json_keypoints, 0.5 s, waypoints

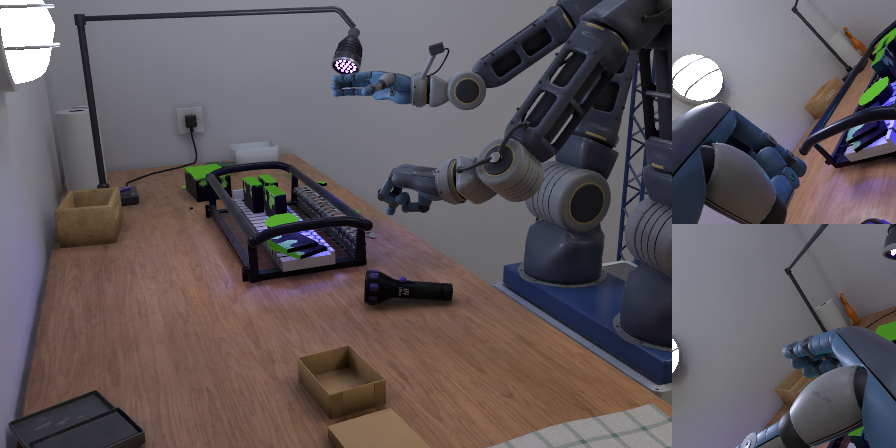R 549 -326 331, 97 23 -5, 23 -97 12, 81, tips 13 -10 103, 18 89 104, 3 90 105, -11 90 102. L 579 -67 161, 29 -52 -80, -56 59 -58, 0, tips 18 -37 67, 15 -41 105, 5 -37 63, -8 -34 56. Camera 990 904 466, -30 -91 -29, -95 32 -4
{"right": {"points": [432.5, -353.6, 336.5, 537.4, -277.6, 325.1, 560.9, -374.7, 337.0], "thumb": [12.5, -10.3, 103.3], "index": [17.8, 89.0, 104.3], "middle": [3.3, 89.6, 105.3], "ring": [-10.6, 89.9, 102.2]}, "left": {"points": [543.8, -4.8, 257.6, 573.3, -61.1, 155.3, 584.5, -72.8, 166.9], "thumb": [17.9, -37.2, 67.4], "index": [14.6, -40.6, 104.8], "middle": [5.2, -36.6, 62.5], "ring": [-8.4, -34.0, 55.8]}}

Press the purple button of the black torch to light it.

{"right": {"points": [432.4, -353.6, 336.6, 537.3, -277.6, 325.2, 560.8, -374.7, 337.2]}, "left": {"points": [529.0, -20.4, 212.5, 551.5, -60.8, 101.3, 560.3, -76.2, 110.5], "thumb": [18.5, -37.7, 68.1], "index": [14.7, -41.4, 104.6], "middle": [5.3, -36.8, 63.4], "ring": [-8.4, -33.9, 56.0]}}
